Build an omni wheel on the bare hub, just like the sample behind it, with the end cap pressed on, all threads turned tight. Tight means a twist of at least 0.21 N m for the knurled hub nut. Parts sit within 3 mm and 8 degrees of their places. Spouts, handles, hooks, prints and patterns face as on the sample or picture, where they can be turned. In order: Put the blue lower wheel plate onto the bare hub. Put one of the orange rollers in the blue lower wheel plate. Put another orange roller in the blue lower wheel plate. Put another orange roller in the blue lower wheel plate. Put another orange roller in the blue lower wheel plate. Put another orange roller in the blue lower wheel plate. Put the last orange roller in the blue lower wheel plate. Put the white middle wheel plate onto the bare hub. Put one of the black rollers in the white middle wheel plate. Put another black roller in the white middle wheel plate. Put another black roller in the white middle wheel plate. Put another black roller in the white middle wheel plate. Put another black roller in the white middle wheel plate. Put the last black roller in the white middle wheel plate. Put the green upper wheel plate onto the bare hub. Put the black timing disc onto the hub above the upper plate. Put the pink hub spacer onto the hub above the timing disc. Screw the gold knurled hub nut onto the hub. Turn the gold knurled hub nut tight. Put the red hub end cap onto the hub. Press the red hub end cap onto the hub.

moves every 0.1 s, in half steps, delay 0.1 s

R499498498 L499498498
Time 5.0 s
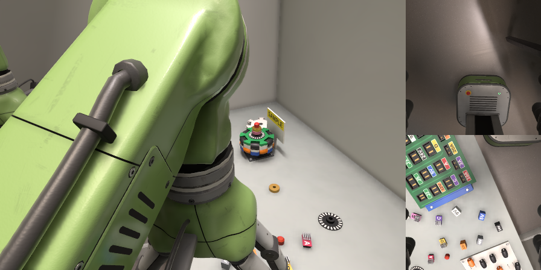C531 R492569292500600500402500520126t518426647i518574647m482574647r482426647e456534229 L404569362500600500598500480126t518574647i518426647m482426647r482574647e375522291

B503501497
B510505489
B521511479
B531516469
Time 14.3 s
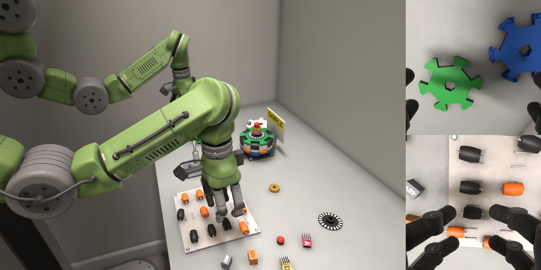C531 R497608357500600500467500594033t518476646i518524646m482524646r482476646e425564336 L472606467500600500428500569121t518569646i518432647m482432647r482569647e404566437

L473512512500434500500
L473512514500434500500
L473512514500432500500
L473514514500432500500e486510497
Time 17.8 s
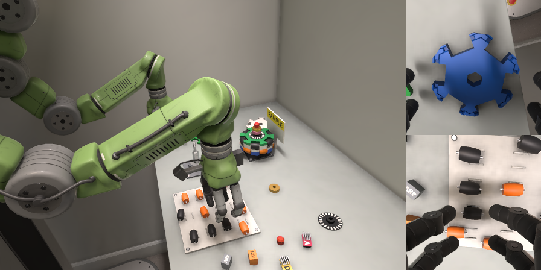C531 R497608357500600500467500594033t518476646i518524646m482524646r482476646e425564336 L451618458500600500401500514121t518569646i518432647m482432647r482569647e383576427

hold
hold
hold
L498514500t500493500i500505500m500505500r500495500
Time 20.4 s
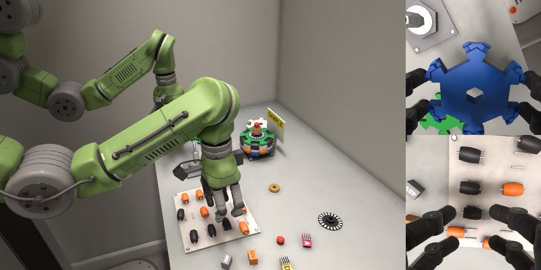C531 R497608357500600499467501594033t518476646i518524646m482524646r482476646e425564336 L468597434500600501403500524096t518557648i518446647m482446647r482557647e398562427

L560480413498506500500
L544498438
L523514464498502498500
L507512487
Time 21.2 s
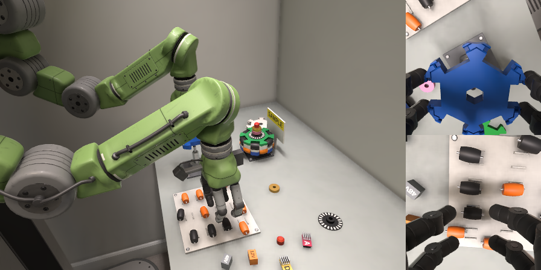C531 R497608357500600500467500594033t518476646i518524646m482524646r482476646e425564336 L480596417500600500404500529096t518557648i518446647m482446647r482557647e408561424

hold
L500500498
L500504498500498498500
L500510500
L498516500e500506502
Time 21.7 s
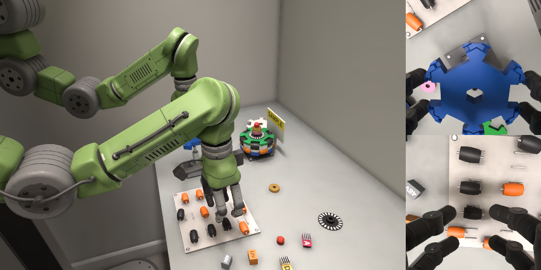C531 R497608357500600500467500594033t518476646i518524646m482524646r482476646e425564336 L480597417501600500404501528096t518557648i518446647m482446647r482557647e409562424

L498524500e496506502
L498530500e494508501
L498528500
L496518500
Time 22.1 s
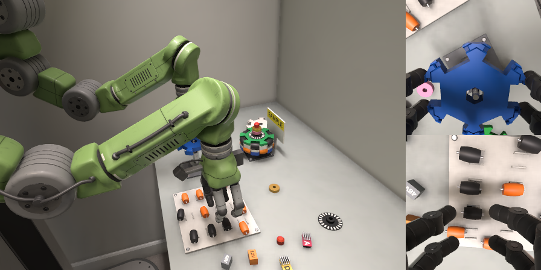C531 R497608357500600500467500594033t518476646i518524646m482524646r482476646e425564336 L481602417501600500404501528096t518557648i518446647m482446647r482557647e407564424

L498508500
hold
L498498500498500500500
hold
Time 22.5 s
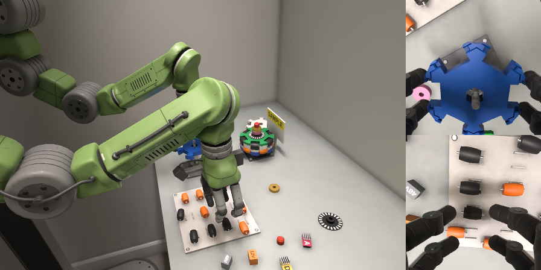C531 R497608357500600500467500594033t518476646i518524646m482524646r482476646e425564336 L481605417501600500404501528096t518557648i518446647m482446647r482557647e407565424

L498498502500500500500
hold
L498502500
L496508500
L496512500
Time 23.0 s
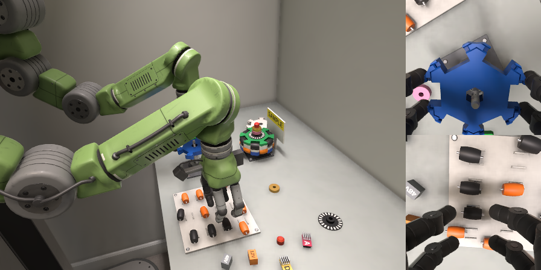C531 R497608357500600500467500594033t518476646i518524646m482524646r482476646e425564336 L481606417501600499404501528096t518557648i518446647m482446647r482557647e407566424

L498514500
L500522500
L498534500
L498538500
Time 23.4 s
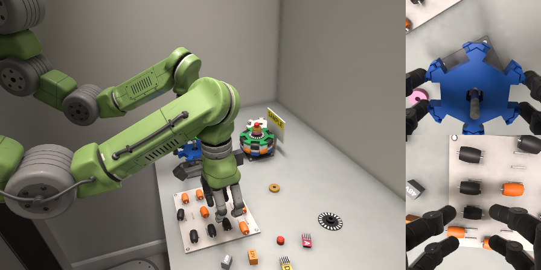C531 R497608357500600500467500594033t518476646i518524646m482524646r482476646e425564336 L481610417500600499404501528096t518557648i518446647m482446647r482557647e406569424

L498536500
L498524500
L498512500
hold
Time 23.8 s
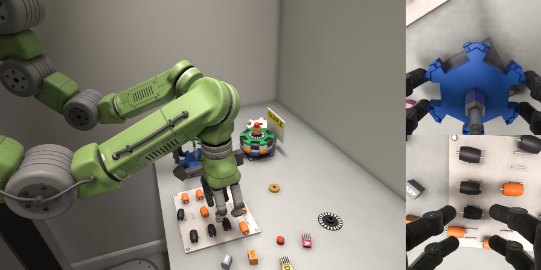C531 R497608357500600500467500594033t518476646i518524646m482524646r482476646e425564336 L480617417500600499404501528096t518557648i518446647m482446647r482557647e405571424

hold
R500488500500494500500 Lt500489501i500520500m500520500r500477501
R502478498500486502500 L498498502t500496501i500507501m500507501r500492501
R507484495497470506500 Lt500501500i500499500m500499500r500501500
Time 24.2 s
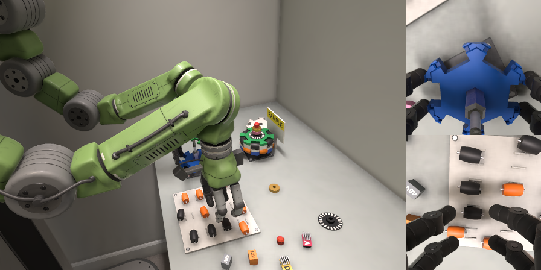C531 R497607357500600500464500593033t518476646i518524646m482524646r482476646e426562336 L481617417501600499404501528096t518558648i518446647m482446647r482557647e405571424

R513498491495454508500 L498498500t500501500i500499500m500499500r500501500
R517506490495448508500 Lt500502500i500498500m500498500r500502500
R517508490495446506500 L498494500t500502500i500498500m500498500r500502500
R515510489493446505500 L498478500t500505500i500493500m500494500r500505500
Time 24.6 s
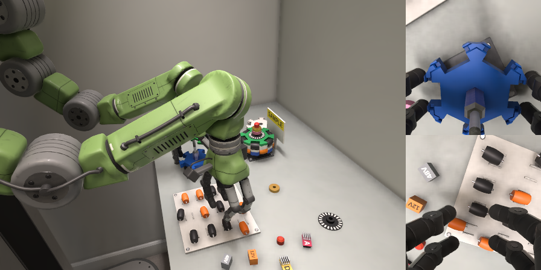C531 R500606355495600496439500579033t518476646i518524646m482524646r482476646e430559337 L480617417501600499404501528100t518560648i518444647m482444647r482559647e405571424

R515510491491448505500 L493462507t500509499i500488500m500489500r500510500
R513510491492448503500 L476464542m500490500r500508500
R513510491492446503500 L461476579
R513512493492446501500 L451490600m500497500
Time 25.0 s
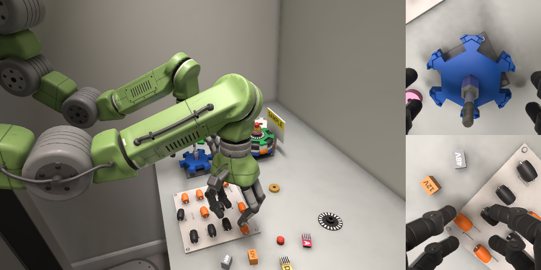C531 R503609352494599489412500548033t518476646i518524646m482524646r482476646e433557338 L479611420501600499404501528119t518568647i518433647m482434647r482568647e404569425

R513512493492448501500 L446498608
R511514493492448501500 L446502612502500502500
R511516493492448499500 L446504610
R509518493490448499500e494508499 L446508608e475492510
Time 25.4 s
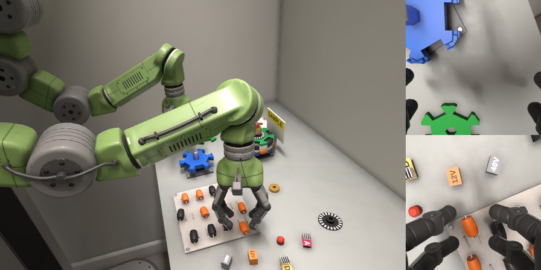C531 R507612350499598480400500505033t518476646i518524646m482524646r482476646e434557339 L466610446501600499404501528123t518570647i518431647m482431647r482569647e393569429

R507516495492452499500e486502499 L446510608e488494505
R502508496496472498500 L448512604
R498504498 L453516594
L466518569
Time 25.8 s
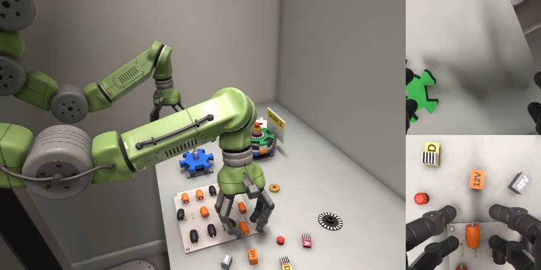C531 R509615349505597476403500477033t518476646i518524646m482524646r482476646e432557339 L457612466501600499404501528123t518570647i518431647m482431647r482569647e391568431

L478516544
R498498500500500500500 L488510521
hold
hold
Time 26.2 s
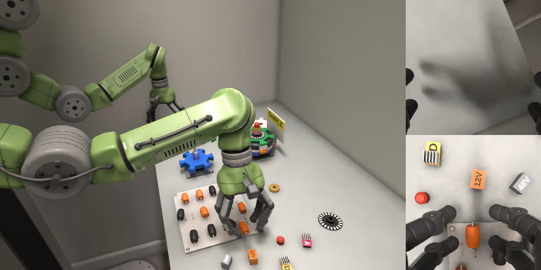C531 R509615349506597476403500477033t518476646i518524646m482524646r482476646e432557339 L451615477500600499404500528123t518570647i518431647m482431647r482569647e390569433

hold
R500514498t500505500i500495500m500495500r500505500
R502526498t500511500i500489500m500489500r500511500
R502522500t500511500i500488500m500488500r500512500
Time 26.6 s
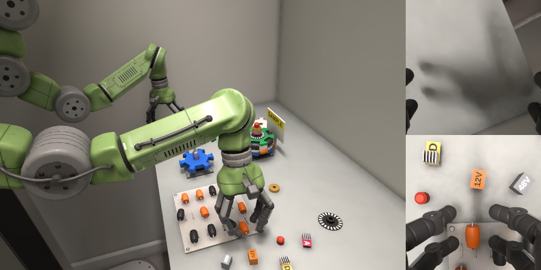C531 R509618349505597476403500477028t518478646i518522647m482522647r482478647e432558339 L451615477500600500404500528123t518570647i518431647m482431647r482569647e390569433

R500512500t500502500i500496499m500496499r500504499
Rt500504499i500493498m500493498r500507498
Rm500493497
Rm500493498
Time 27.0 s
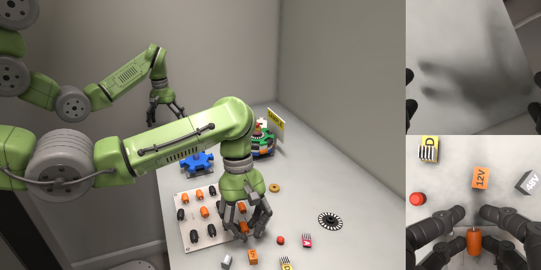C531 R509620349506597476403500477011t518486646i518513646m482515646r482485646e432559339 L451615477500600500404500528123t518570647i518431647m482431647r482569647e390569433

Rr500506498
Ri500499499
hold
hold
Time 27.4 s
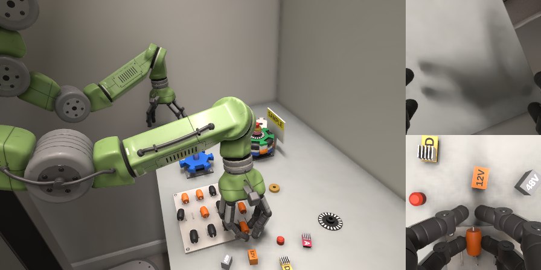C531 R509620349506597476403500477005t518488645i518509645m482515646r482485646e432559339 L451615477500600500404500528123t518570647i518431647m482431647r482569647e390569433

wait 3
R498498500
R498492500
R496478504500504498500
R495462514500512496500
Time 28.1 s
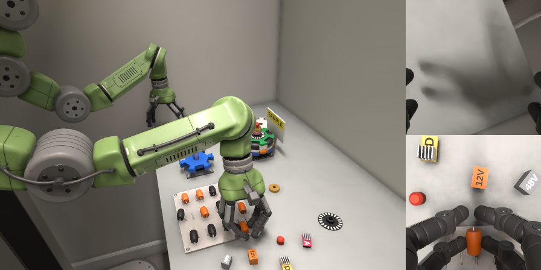C531 R509619349506597476403500477005t518488645i518509644m482515646r482485646e432559339 L451615477500600500404500528123t518570647i518431647m482431647r482569647e390569433

R484452543501526494500 L498498500
R475448572501538490500
R468450591501546488500
R465456601499550488500
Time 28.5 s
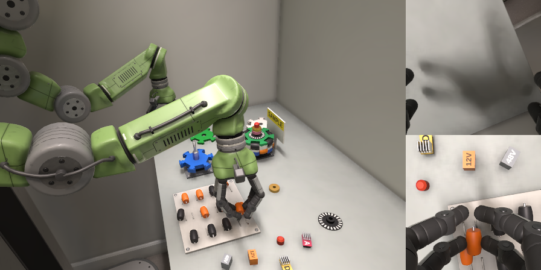C531 R505608361507597475400507499005t518488645i518509644m482515646r482485646e432555343 L451615477500600500404500528123t518570647i518431647m482431647r482569647e390569433

R464460605499550488500
R462464607497550488500
R460470607497550488500
R460474609497550488500
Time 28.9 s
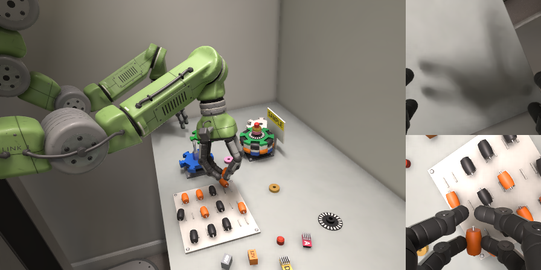C531 R497600384506595471408517536005t518488645i518509644m482515646r482485646e436551354 L451615477500600500404500528123t518570647i518431647m482431647r482569647e390569433

R460478609495550489500
R458480607493550491500
R456486606493550491500
R454496606493550491500
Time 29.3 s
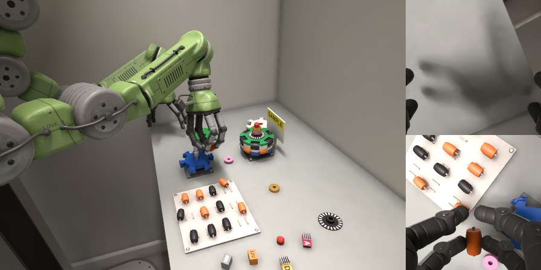C531 R488596408502593464430527566005t518488645i518509644m482515646r482485646e442543372 L451615477500600500404500528123t518570647i518431647m482431647r482569647e390569433

R451510602493550491500e520456592
R449528592491550491500e516476586 Le502498500
R454554560493548493500e512512561 Le502496500
R462572525494542495500
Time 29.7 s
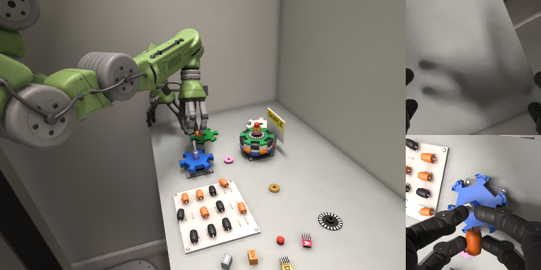C531 R479598427494590457457537583005t518488645i518509644m482515646r482485646e444537387 L451615477500600500404500528123t518570647i518431647m482431647r482569647e390569433

R478564496496528498500e505532507
R490544483500516500500e503518494
R497522488e501512492
R499508494502502500500e500508496
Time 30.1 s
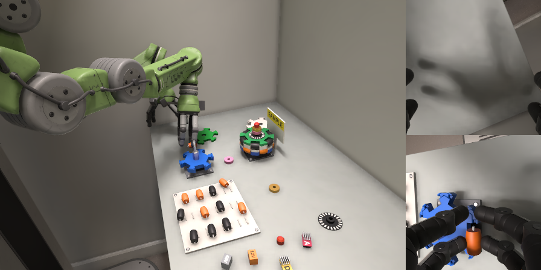C531 R473612429486588455479541588005t518488645i518509644m482515646r482485646e445543390 L451615477500600500404500528123t518570647i518431647m482431647r482569647e390568433

Re502502500
hold
hold
hold
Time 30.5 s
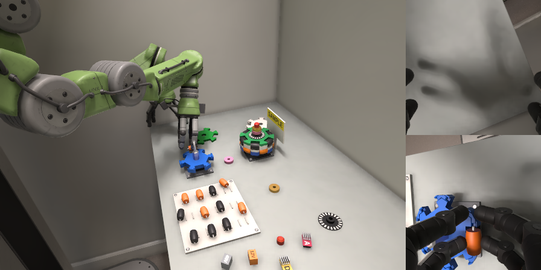C531 R473612429486589456479541589005t518488645i518509644m482515646r482485646e445543390 L451615477500600499404500528123t518570647i518431647m482431647r482569647e390568433

R499498494
hold
R500498496
hold
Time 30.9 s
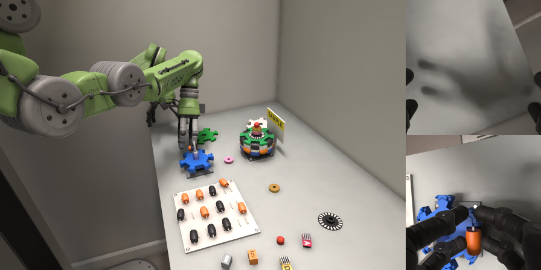C531 R473612429486589456479541589005t518488645i518509644m482515646r482485646e445543390 L451615477500600500404500528123t518570647i518431647m482431647r482569647e390568433

hold
hold
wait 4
R499502494
R499506492500498500500
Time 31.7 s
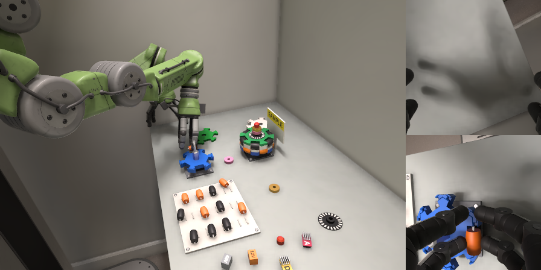C531 R473612429486589456479541589005t518488645i518509644m482515646r482485646e445543390 L451615477500600500404500528123t518570647i518431647m482431647r482569647e390568433

R499510494
R498510498
hold
hold
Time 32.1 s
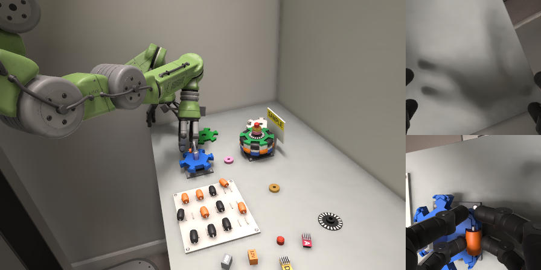C531 R473614428486589456478541589005t518488645i518509644m482515646r482485646e445545389 L451615477500600500404500528123t518570647i518431647m482431647r482569647e390568433

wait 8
R498500496t500499500i500502501m500496499r500504499
Rt500494501i500508502m500502500r500498500
R500500498t500489501i500514502m500508500r500492500
Rt500489501i500514502m500509500r500491500
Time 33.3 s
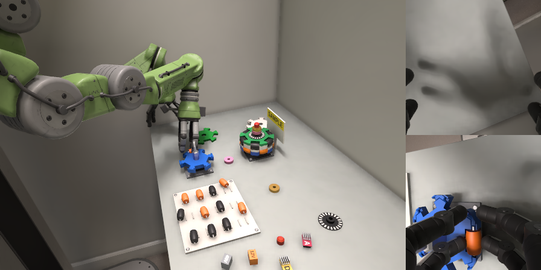C531 R473615428486589456478541589012t518485646i518513645m482516646r482484646e445545389 L451615477500600500404500528123t518570647i518431647m482431647r482569647e390568433

R500496498m500508500r500491500
R500492500r500495500
R501478506502494500500r500498500
R505458511504486500500
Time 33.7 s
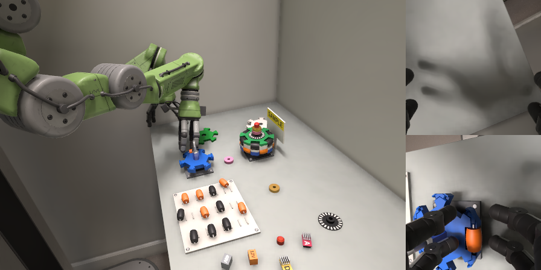C531 R474613429487589456476541588032t518476647i518524647m482525646r482475646e445544390 L451615477500600500404500528123t518570647i518431647m482431647r482569647e390568433

R518434504508472503500
R533418487512460505500
R547428452511452507500
R552452418511450507500e493492427
